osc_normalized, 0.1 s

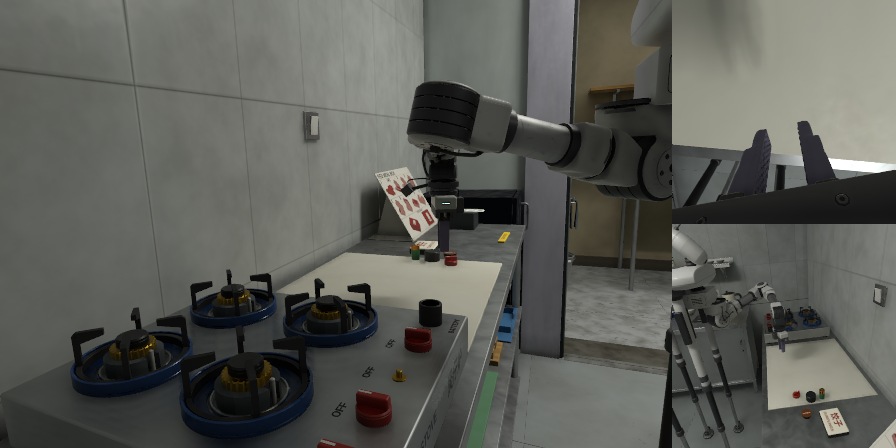R 593 -135 132, 0 1 -100, 32 -95 -1, 28. Base. Camera 372 864 372, 44 -88 -18, -90 -44 -5

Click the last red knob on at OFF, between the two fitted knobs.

[0.020, -0.149, -0.034, 0.000, -0.005, 0.033, 0.50, 0.000, 0.000, 0.000]
